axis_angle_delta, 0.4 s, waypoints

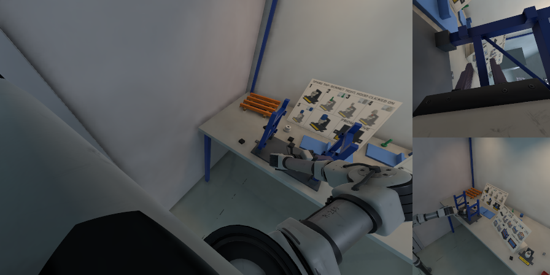R 856 -205 100, 54 -84 0, 0 1 100, 38. Base. Head 34 46. Camera 236 46 642, 57 39 -72, 57 -82 0

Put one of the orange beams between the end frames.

position: -0.2 0.2 0.0; rotation: 0.82 0.57 0.00 0.5
base: 0.0 0.0 0.0
